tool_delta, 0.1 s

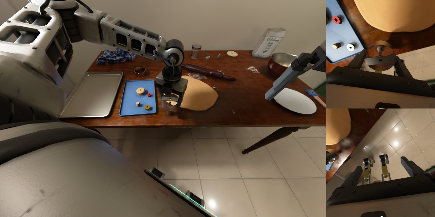R 293 169 145, 0 100 0, 86 0 -51, 110. L 32 361 330, 0 100 0, 87 0 -49, 77. Head 30 52. Camera 1223, 0 78 62, 100 0 0

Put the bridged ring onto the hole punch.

R500500500 L501499505500500500490 E499500
